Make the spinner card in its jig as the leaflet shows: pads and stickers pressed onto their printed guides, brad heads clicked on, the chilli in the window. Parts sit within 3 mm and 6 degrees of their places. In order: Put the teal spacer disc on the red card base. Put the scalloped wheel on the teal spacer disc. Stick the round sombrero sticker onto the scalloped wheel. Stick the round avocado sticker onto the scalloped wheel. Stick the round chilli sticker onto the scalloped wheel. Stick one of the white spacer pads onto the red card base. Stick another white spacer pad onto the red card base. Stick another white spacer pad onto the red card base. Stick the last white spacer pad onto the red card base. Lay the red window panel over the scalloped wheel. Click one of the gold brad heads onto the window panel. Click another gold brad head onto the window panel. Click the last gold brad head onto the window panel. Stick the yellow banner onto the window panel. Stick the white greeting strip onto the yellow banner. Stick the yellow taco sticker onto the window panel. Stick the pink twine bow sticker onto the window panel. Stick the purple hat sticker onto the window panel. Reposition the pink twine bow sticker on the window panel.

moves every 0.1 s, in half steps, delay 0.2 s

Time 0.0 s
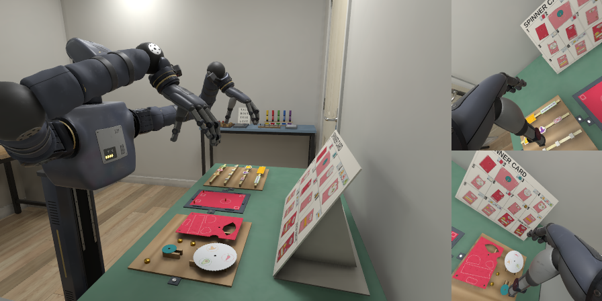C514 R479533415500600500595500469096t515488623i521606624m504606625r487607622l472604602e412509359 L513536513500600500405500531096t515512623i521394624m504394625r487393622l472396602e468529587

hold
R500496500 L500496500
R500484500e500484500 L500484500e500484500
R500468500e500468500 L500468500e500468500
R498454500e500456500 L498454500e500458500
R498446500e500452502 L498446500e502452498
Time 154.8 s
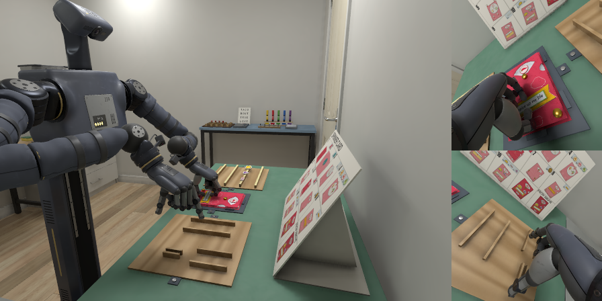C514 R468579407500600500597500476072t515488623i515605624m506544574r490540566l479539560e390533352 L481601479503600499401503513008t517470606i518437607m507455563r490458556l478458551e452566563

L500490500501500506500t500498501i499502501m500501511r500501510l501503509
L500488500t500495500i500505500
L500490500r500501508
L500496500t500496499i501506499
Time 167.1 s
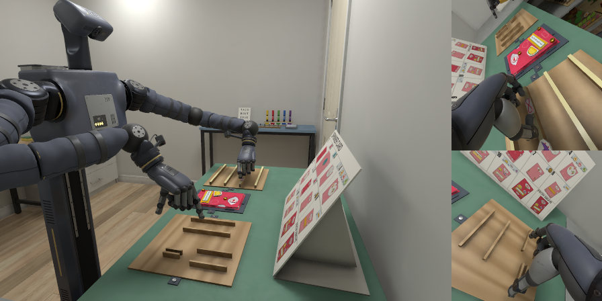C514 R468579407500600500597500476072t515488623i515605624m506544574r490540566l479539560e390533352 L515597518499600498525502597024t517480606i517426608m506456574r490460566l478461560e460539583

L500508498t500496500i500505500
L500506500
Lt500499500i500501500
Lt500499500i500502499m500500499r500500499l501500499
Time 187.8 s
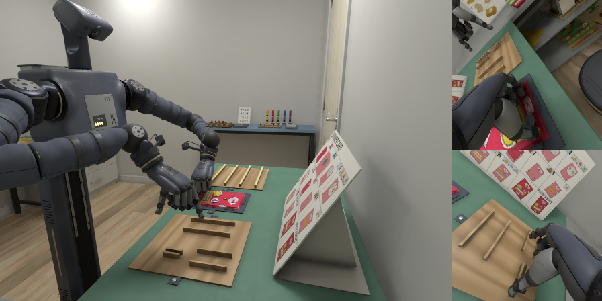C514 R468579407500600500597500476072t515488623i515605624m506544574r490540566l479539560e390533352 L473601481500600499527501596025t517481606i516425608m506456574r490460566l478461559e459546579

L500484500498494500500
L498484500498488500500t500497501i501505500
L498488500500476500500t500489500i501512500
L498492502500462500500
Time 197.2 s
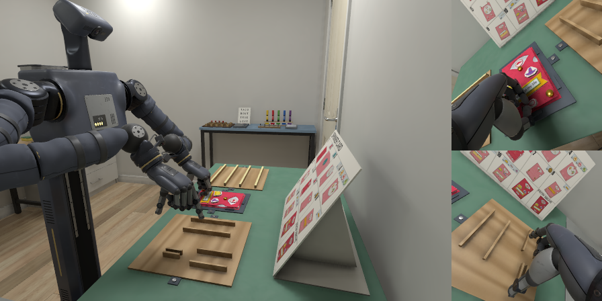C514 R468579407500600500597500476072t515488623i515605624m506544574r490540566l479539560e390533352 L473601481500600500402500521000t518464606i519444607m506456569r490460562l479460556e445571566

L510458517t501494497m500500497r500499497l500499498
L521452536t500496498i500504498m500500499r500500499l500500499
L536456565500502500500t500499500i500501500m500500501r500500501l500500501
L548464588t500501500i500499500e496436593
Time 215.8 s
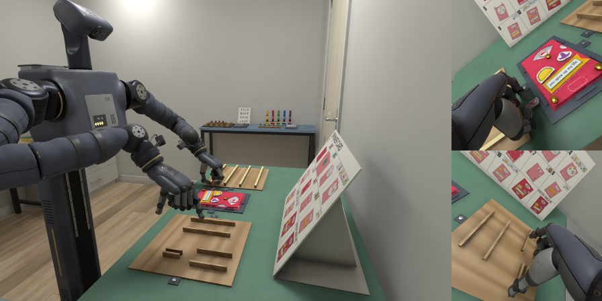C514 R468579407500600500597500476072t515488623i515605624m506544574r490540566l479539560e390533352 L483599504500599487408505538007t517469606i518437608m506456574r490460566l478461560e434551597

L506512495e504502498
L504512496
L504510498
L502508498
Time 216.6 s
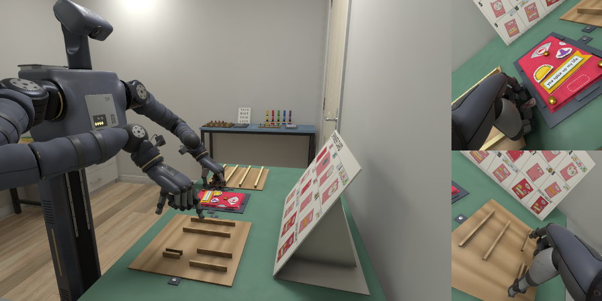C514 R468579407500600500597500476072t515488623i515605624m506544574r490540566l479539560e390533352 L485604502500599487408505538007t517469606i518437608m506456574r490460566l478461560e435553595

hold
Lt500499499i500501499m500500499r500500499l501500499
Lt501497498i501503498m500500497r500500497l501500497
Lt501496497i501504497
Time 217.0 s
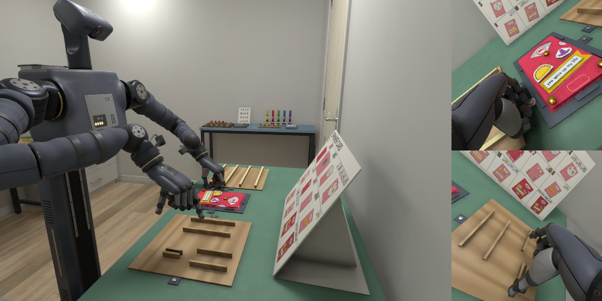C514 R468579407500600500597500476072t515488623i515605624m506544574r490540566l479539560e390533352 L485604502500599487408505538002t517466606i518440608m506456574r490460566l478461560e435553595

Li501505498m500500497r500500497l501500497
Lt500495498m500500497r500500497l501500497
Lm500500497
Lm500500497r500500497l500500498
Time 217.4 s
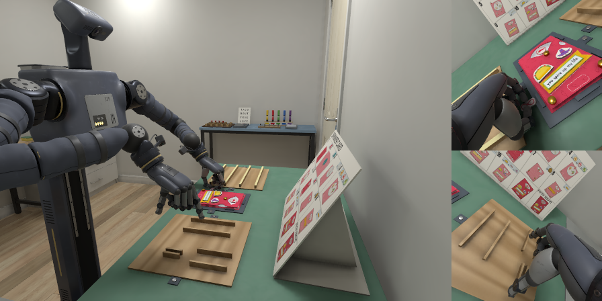C514 R468579407500600500597500476072t515488623i515605624m506544574r490540566l479539560e390533352 L485604502500599487408505538002t518466606i519441607m506456571r490460563l479461557e435553595

Lm500500497r500500497l500500498
hold
Lm500500497r499499497l500499498
hold
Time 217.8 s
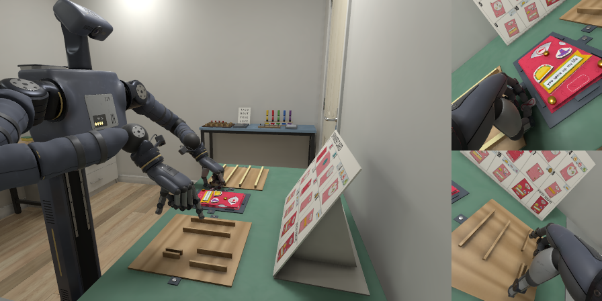C514 R468579407500600500597500476072t515488623i515605624m506544574r490540566l479539560e390533352 L485604502500599487408505538002t518465606i518441608m506456568r491460560l479461554e435553595

Lm500500497
L500496500m500499498r500499499l500499499
L500486500
L498474498
L493456491i501505498r500498499l500499499
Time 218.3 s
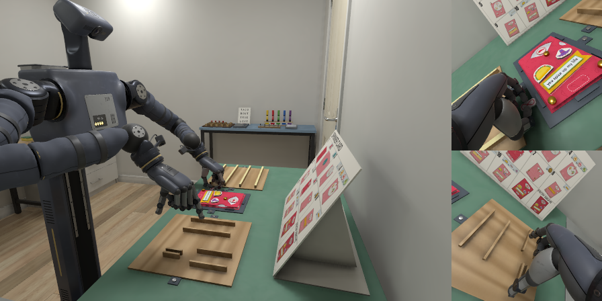C514 R468579407500600500597500476072t515488623i515605624m506544574r490540566l479539560e390533352 L485603502500599487408505538002t518465606i518441608m506456563r490459557l478459552e435553595

L488444475504496500500
L469458445510490501500
L454482418514486501500
L454506416516486501500
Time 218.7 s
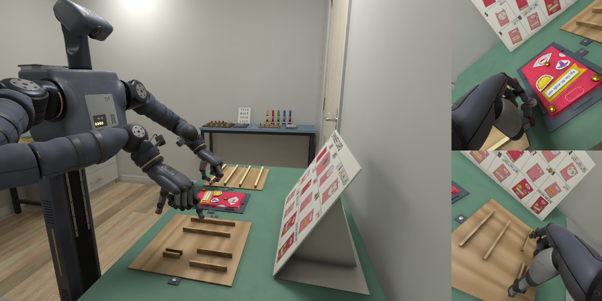C514 R468579407500600500597500476072t515488623i515605624m506544574r490540566l479539560e390533352 L483594499501599489407505536002t517465606i519441608m506455563r490457556l478458551e438553593

L462522431514488501500e521562398
L474526456508492501500
L484520475504496502500
L493510491
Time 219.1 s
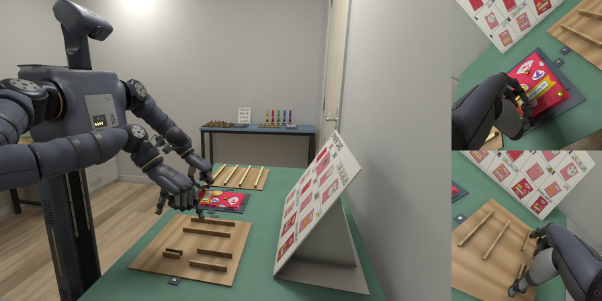C514 R468580407500600500597500476072t515488623i515605624m506544574r490540566l479539560e390533352 L475595484501600498404501528002t517465606i519441608m506455563r490457556l478458551e443569571

hold
hold
L500508502500494500500
L500514502500490500500
L500516502
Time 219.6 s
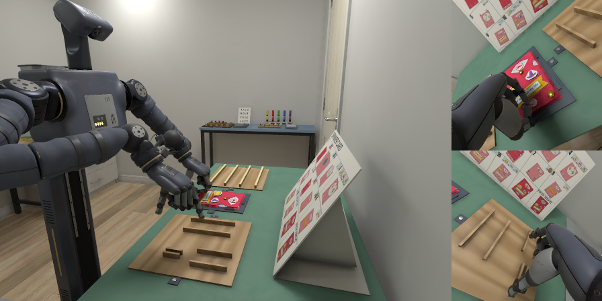C514 R468579407500600500597500476072t515488623i515605624m506544574r490540566l479539560e390533352 L473598481500600500404500526002t517465606i519441608m506455563r490457556l478458551e444572566

L500512500500498500500
L500510500
L500506500
hold
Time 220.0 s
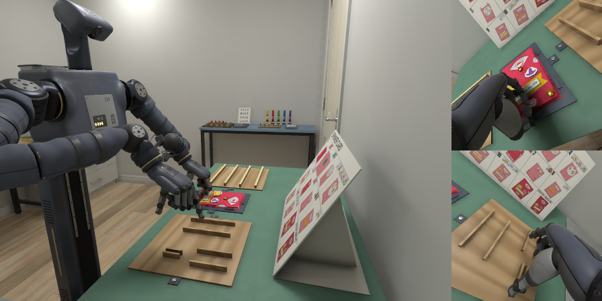C514 R468579407500600500597500476072t515488623i515605624m506544574r490540566l479539560e390533352 L473600482500600500402500522002t517465606i519441608m506455563r490457556l478458551e442573566

hold
L498500500500494500500t501494498i500506497
L498500500500490500500
L498502500t501493497i501506497
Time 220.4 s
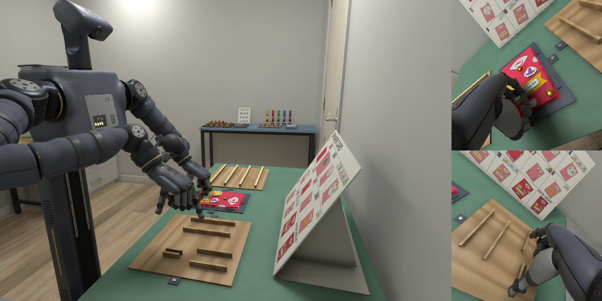C514 R468579407500600500597500476072t515488623i515605624m506544574r490540566l479539560e390533352 L473601482500600500402500522002t517466606i519441608m506455563r490457556l478458551e442573566

L500506502
L500508502
L500510500
L500512500502500502500
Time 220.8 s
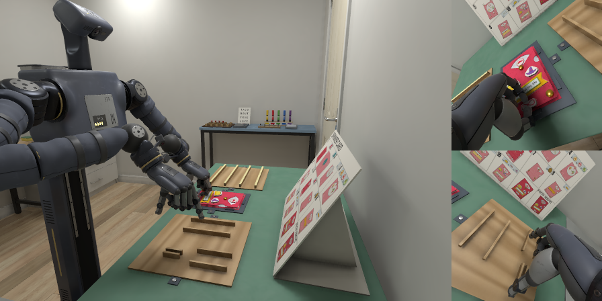C514 R468579407500600500597500476072t515488623i515605624m506544574r490540566l479539560e390533352 L472601482501600499402501517002t518466607i518441608m506455563r490457556l478458551e441574565

hold
hold
L500506500t501495497i501504498
L500502500t500496498i500503499l500500501
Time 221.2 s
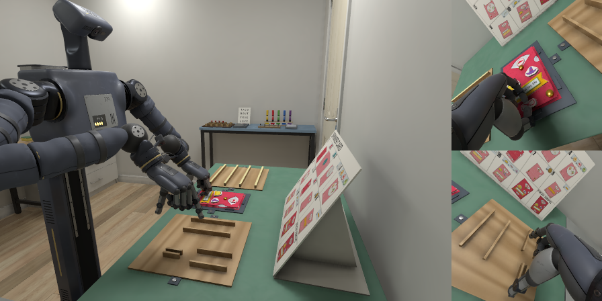C514 R468579407500600500597500476072t515488623i515605624m506544574r490540566l479539560e390533352 L472601482501600500402501517002t518466607i519442607m506455563r490457556l478458551e441574564

L500502500t500497498i500502499m500500501r500501501
Lt500497499i500501500m500500503r500501503l501501502
L500500502m500501504r500501504l501501503
L500498502t500498499m500501504r500501504l501501503
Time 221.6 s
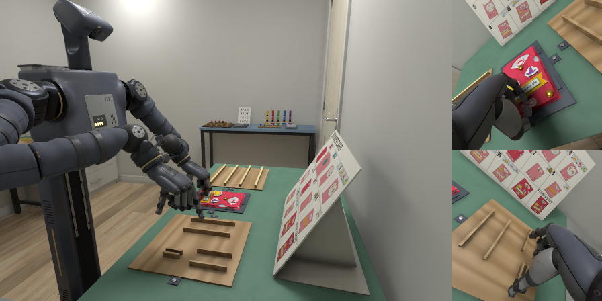C514 R468579407500600500597500476072t515488623i515605624m506544574r490540566l479539560e390533352 L472601481501600500402501517003t518466607i518441607m506455563r490457556l478458551e441575564

Lm500501503l501501503
Lm500500503r500501502
Lr500501502l500501502
Lm500500502
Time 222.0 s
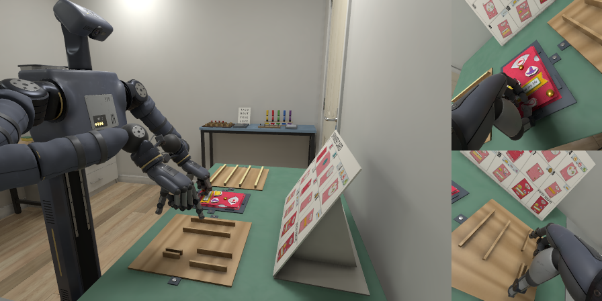C514 R468579407500600500597500476072t515488623i515605624m506544574r490540566l479539560e390533352 L472601482500600500402500517002t518466606i518441608m506457568r490459561l479460555e441574564

Li500501500m500500502r500500502
Ll500500501
L500502502t500499500
Lt500499500i500500499m500500499r500500499
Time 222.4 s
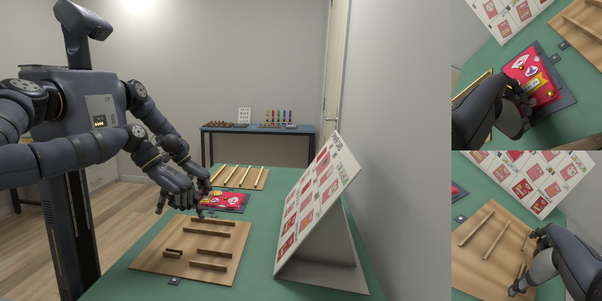C514 R468579407500600500597500476072t515488623i515605624m506544574r490540566l479539560e390533352 L472601482500600500402500517002t518466606i518441608m506457571r490459563l478461557e441574564

Lt500501500i500499500l500500499
Lt500503500i500498500
Li500498500
Lt500501500
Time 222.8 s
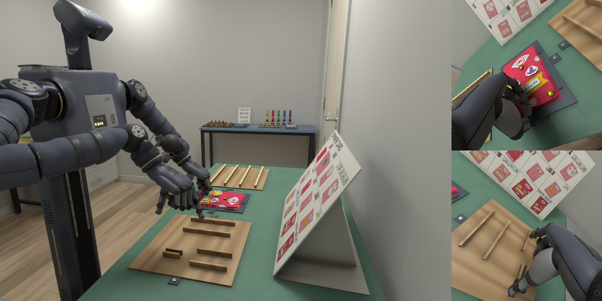C514 R468579407500600500597500476072t515488623i515605624m506544574r490540566l479539560e390533352 L472601482500600500402500517002t518466607i518441608m506457570r490459563l478461557e441574564

hold
Li499498501
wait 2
Lt500499500i500501500m500500504r500501504l501500503
L502502500t500496499i501503499m500500503r500500502l501500502
Lt500494498i501505498m500500498r499499498l501499499
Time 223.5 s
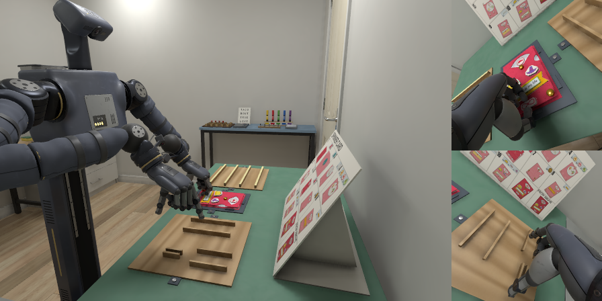C514 R468579407500600500597500476072t515488623i515605624m506544574r490540566l479539560e390533352 L472601482500600500402500517005t518467606i518439608m506457570r490459562l478461556e441574564

L500502500t500495498i501505498m500500497r500500497l501500497
Lm500500497r500500497
Lm500500497r500500497l500500498
Lm500500497l500500498
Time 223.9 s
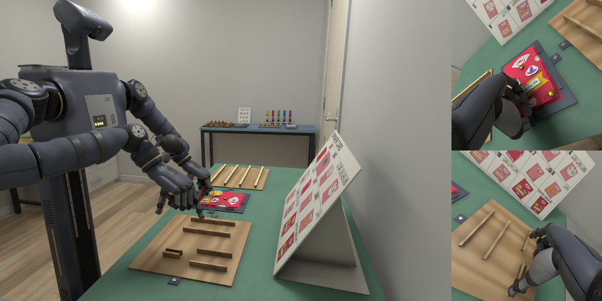C514 R468579407500600500597500476072t515488623i515605624m506544574r490540566l479539560e390533352 L473601482500600500402500517002t518465606i518440607m507457570r490459562l479460556e441574564

Lt501495498i501505498m500500497r500500497l500500498
Lm500500497r500499497l500499498
hold
L498500500
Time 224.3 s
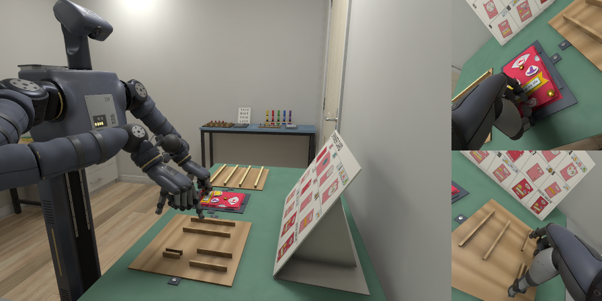C514 R468579407500600500597500476072t515488623i515605624m506544574r490540566l479539560e390533352 L473601482500600500402500517001t518465606i518440607m507457567r490459559l479460554e441574564

L498494500500502500500m500499498r499499499l500499499
L500490500500504500500
L502488498500506500500
L502490498500508500500m500499499r500499499l500500499
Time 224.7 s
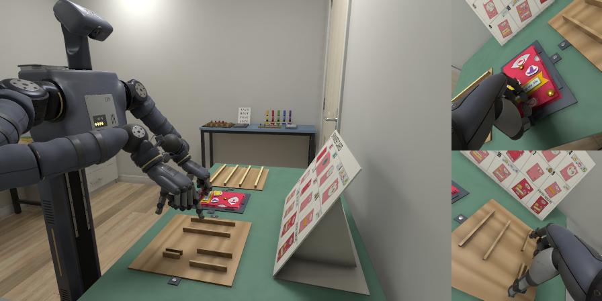C514 R468579407500600500597500476072t515488623i515605624m506544574r490540566l479539560e390533352 L472601482500600500402500518002t518465606i519441608m507456564r490458557l479459552e441574565

hold
L500502500
L498508500
L498512500
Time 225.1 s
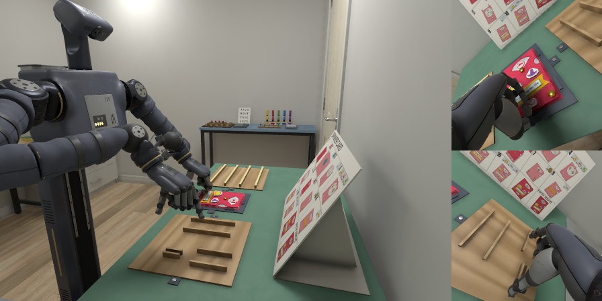C514 R468579407500600500597500476072t515488623i515605624m506544574r490540566l479539560e390533352 L473599482500600500402500522002t518465606i519441608m507455563r490457556l478458551e442573565

L500510500
L500508500
Lt500498499i500502499
Lt500501500i500499500
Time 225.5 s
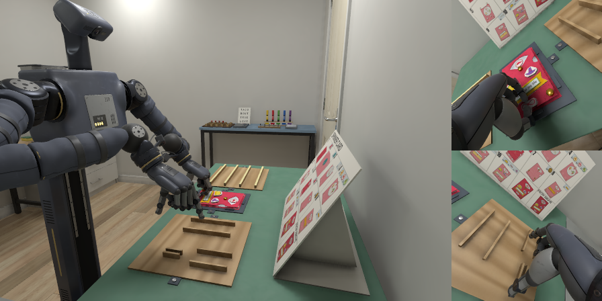C514 R468579407500600500597500476072t515488623i515605624m506544574r490540566l479539560e390533352 L473601482500600500402500522002t518465606i519441608m507455562r490457556l478459551e442574566

Lt500502500
Li500499500
hold
hold
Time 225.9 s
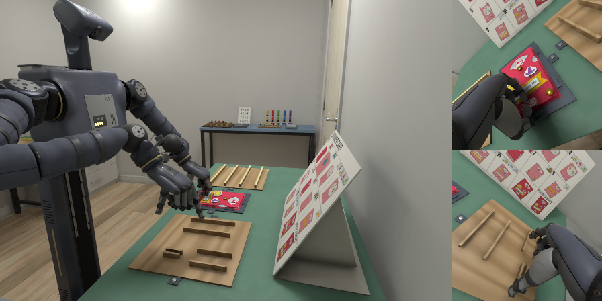C514 R468579407500600500597500476072t515488623i515605624m506544574r490540566l479539560e390533352 L473601482500600500402500522003t518466606i519440607m507455562r490457556l478459551e441574566

L500498500i500499500
L500494500
L502490500
L502490500500502500500m500501505r500500503l500501504
L500494500500508500500m500502507r500501504l500501503e511488509
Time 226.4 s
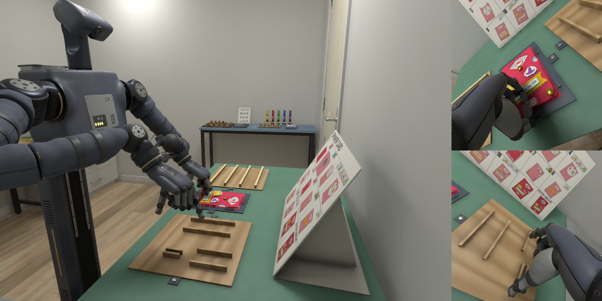C514 R468579407500600500597500476072t515488623i515605624m506544574r490540566l479539560e390533352 L473601482500600500402500522005t518467606i519439607m507455562r490457556l478459551e442574566

L500496500500516500500i499500500m500501511r500503510l501502508
L500498500500528500500t500497499i500502499m500500507r500502507
L500500500500540500500t500499500i500501501m500500505r500501505
L502500498498554500500t500497498i500503499m500500501r500500501l500500501
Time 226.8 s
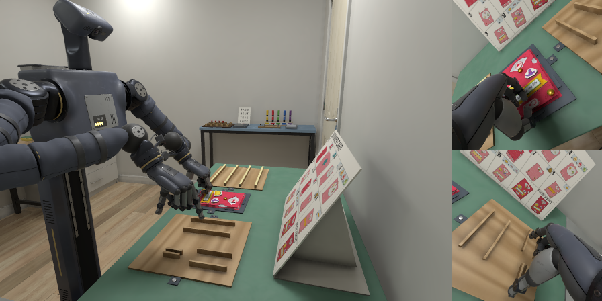C514 R468579407500600500597500476072t515488623i515605624m506544574r490540566l479539560e390533352 L473599482500600500404500528004t518467606i518439607m507457570r490459561l478460555e443572567

L502498498498568500500t501493497i501506497m500500497r500500497l500500498
L502500500498576500500t500501500i499500500m499500500r500500501l500500501
L502500498498582500500t499502502i499498502r500500501l501500501
L502498498498584500500i499497502m500500502
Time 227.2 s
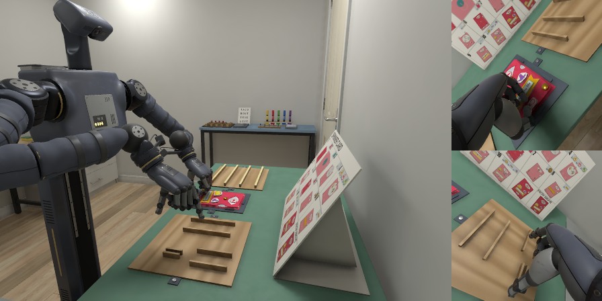C514 R468579407500600500597500476072t515488623i515605624m506544574r490540566l479539560e390533352 L473599481500600500422500562000t518463605i519442606m507457573r490460565l478461559e446564576

L502498498498582500500
L502498498498578500500
L502498498498574500500
L502500498498562500500
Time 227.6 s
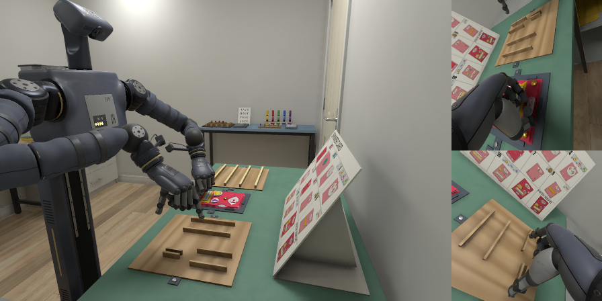C514 R468579407500600500597500476072t515488623i515605624m506544574r490540566l479539560e390533352 L473599481501600500471501596002t517465607i518441608m506457574r490460566l479461560e452552583

L500500498498550500500
L498500498500534502500
L500500500500522502500
L500504500
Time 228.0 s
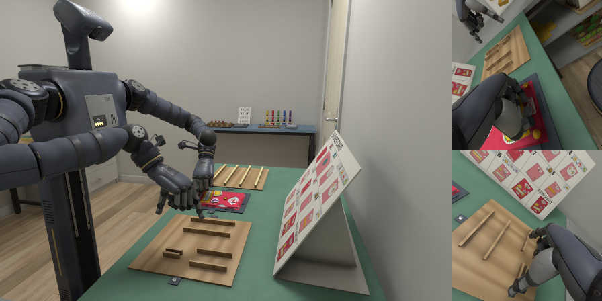C514 R468579407500600500597500476072t515488623i515605624m506544574r490540566l479539560e390533352 L473599480500600498517502599002t517465607i518441608m506457574r490460566l479461560e457547580

L500506500500504500500
hold
hold
hold
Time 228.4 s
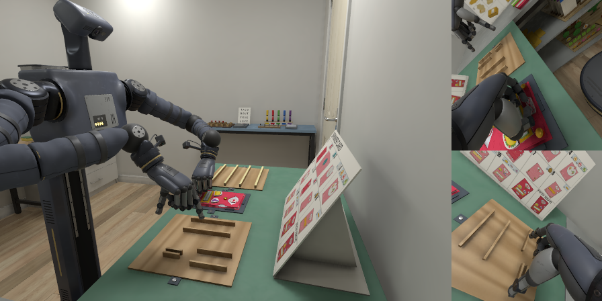C514 R468579407500600500597500476072t515488623i515605624m506544574r490540566l479539560e390533352 L473600480499600498526502596002t517465607i518441608m506457574r490460566l479461560e458548578

L500502500
L498506500
L498508500
L500510500
L500514500
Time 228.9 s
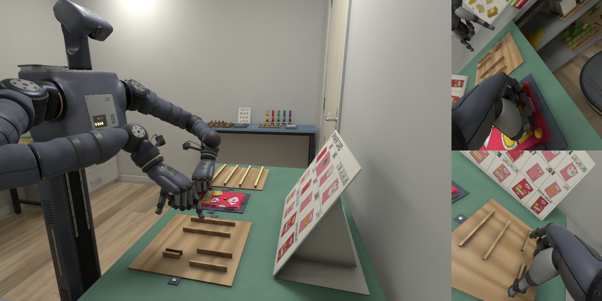C514 R468579407500600500597500476072t515488623i515605624m506544574r490540566l479539560e390533352 L473601480499600498527502596002t517465606i518441607m507457574r490460566l479461560e458548578

L500518500i500499501
Lt501501501
hold
Li499498503
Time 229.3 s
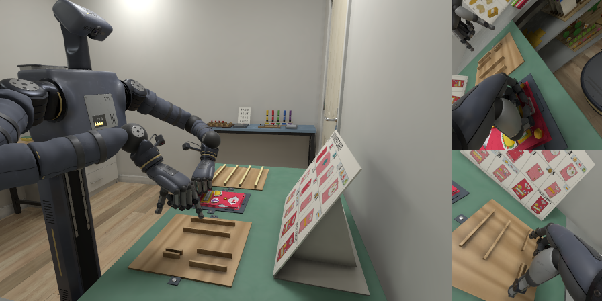C514 R468579407500600500597500476072t515488623i515605624m506544574r490540566l479539560e390533352 L473601480500600498527502596001t517465605i519441606m506457574r490460566l479461560e458548578

Lt500502502
Lt500502503
L498510502i499497504
L500504502t500506504i498493504
L500500502t501507504i498492504
L500494502t501507503i498491503
L498488502t501505501
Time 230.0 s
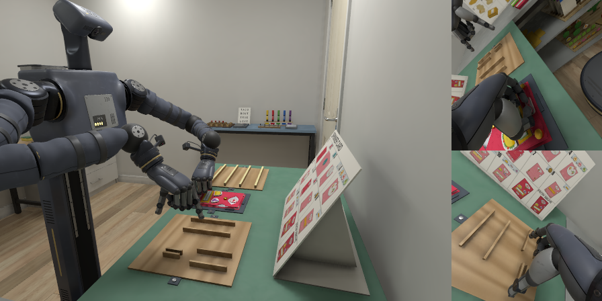C514 R468579407500600500597500476072t515488623i515605624m506544574r490540566l479539560e390533352 L473601480499600498527502596001t517465606i518442607m507457574r490460566l479461560e458548578

L500482500i499496500
L500486500t499498498i500502498
Li501504498
Li501504498
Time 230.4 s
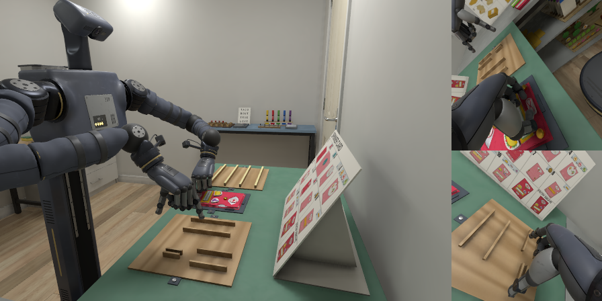C514 R468579407500600500597500476072t515488623i515605624m506544574r490540566l479539560e390533352 L473599480499600498527502596012t518472609i517433610m506457574r490460566l479461560e459547578

hold
L500498500
L500488500t500499500
L502478504500498500500
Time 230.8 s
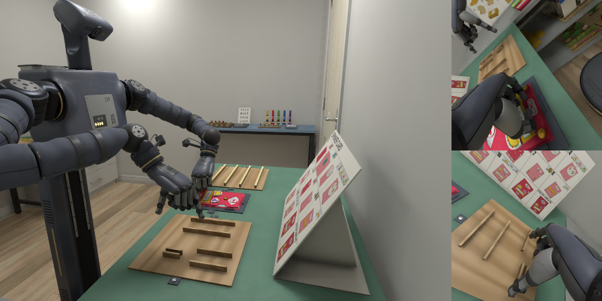C514 R468579407500600500597500476072t515488623i515605624m506544574r490540566l479539560e390533352 L473598480499600498527502596008t517470607i518436608m506457574r490460566l479461560e459547578

L512468521500490500500
L522464540500480500500t500506500i499495500
L536464567500466500500t499513500i498487500
L546470586502456500500t497517507i497480510
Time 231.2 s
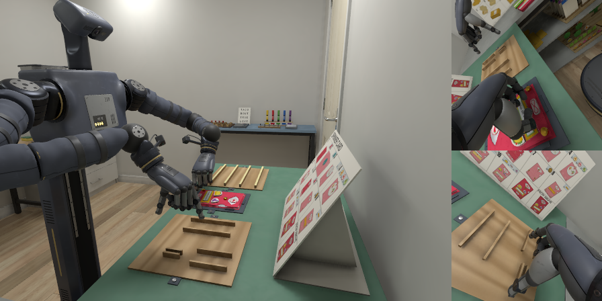C514 R468579407500600500597500476072t515488623i515605624m506544574r490540566l479539560e390533352 L473594481499600498525502597007t517469607i518436608m506457574r490460566l479461560e458545580

L553472600502450500500t498518514i498479517e451436577
L556472603502448500500t498525516i499474514
L555474601500448500500t500525509i500481506
L553476596500452500500t502519503i501489501
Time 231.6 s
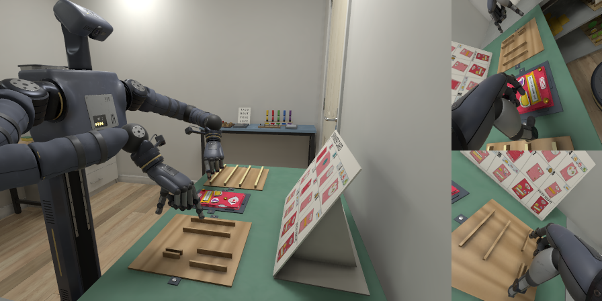C514 R468579407500600500597500476072t515488623i515605624m506544574r490540566l479539560e390533352 L482587496500600499499501600029t516483611i515420614m506457574r490460566l479461560e450534595

L543480580502460500500t501509499i501494499
L534484563502470500500t500504499
L524488544502478500500
L515492529500486500500
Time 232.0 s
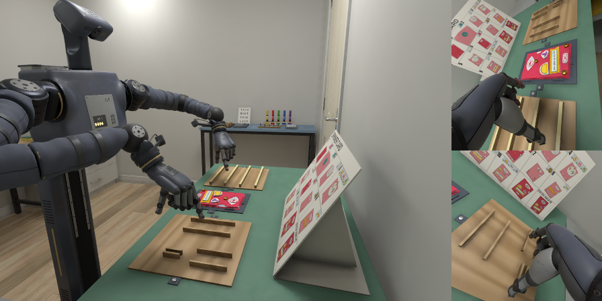C514 R468579407500600500597500476072t515488623i515605624m506544574r490540566l479539560e390533352 L493582517500600499463501593069t516511623i515396624m506457574r490460566l479461560e440522605

L507496511500494500500
hold
hold
L500500500
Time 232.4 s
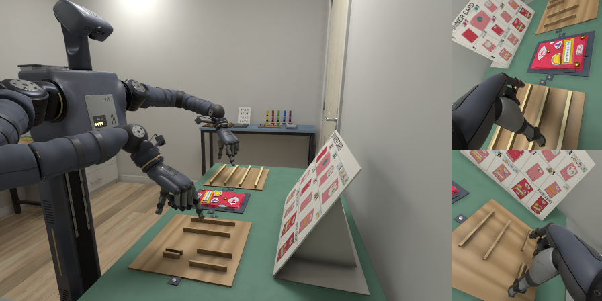C514 R468579407500600500597500476072t515488623i515605624m506544574r490540566l479539560e390533352 L498579526500600500450500586072t515513623i516394624m506457574r490460566l479461560e437519608

hold
hold
hold
hold
